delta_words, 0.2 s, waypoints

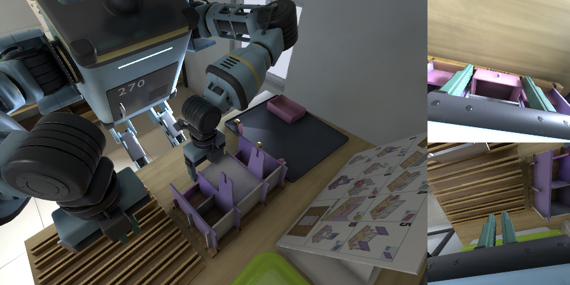R -164 374 138, 0 100 0, 75 0 66, 12. L -40 521 378, 0 100 -1, 75 0 66, 91. Base. Camera 1322, -3 73 68, 100 4 0

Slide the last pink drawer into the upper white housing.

R right 0 L left 9 up 3 away 9
